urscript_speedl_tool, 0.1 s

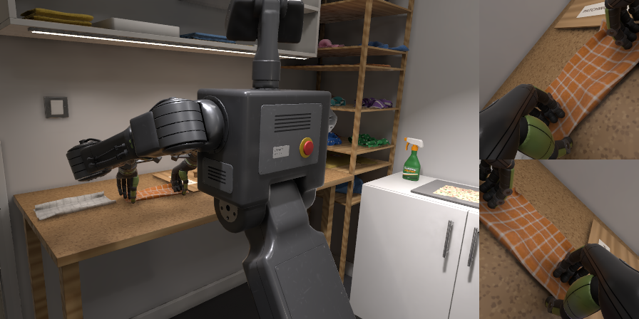R -229 438 1344, -1 100 0, -72 -1 69, 31, tips 15 24 124, 21 70 126, 4 70 125, -12 70 122, -28 72 110. L -390 438 1244, 0 100 1, 31 1 -95, 31, tips 15 -24 124, 21 -70 125, 4 -70 125, -13 -70 122, -28 -72 110. Base. Camera 453, 1 22 98, 100 -3 0

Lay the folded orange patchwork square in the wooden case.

speedl(in_tool([-0.004, 0.001, 0.010, 0.00, 0.00, 0.00]), a=5) # right
rq_move(174) # right
set_thumb([0.000, 0.000, 0.000]) # right
set_index([0.000, 0.000, 0.000]) # right
set_middle([0.000, 0.000, 0.000]) # right
set_ring([0.000, 0.000, 0.000]) # right
set_little([0.000, 0.000, 0.000]) # right
speedl(in_tool([-0.004, 0.002, 0.016, 0.00, 0.00, 0.00]), a=5) # left
rq_move(173) # left
set_thumb([0.000, 0.000, 0.000]) # left
set_index([0.000, 0.000, 0.000]) # left
set_middle([0.000, 0.000, 0.000]) # left
set_ring([0.000, 0.000, 0.000]) # left
set_little([0.000, 0.000, 0.000]) # left
set_base([0.000, 0.000, 0.00])
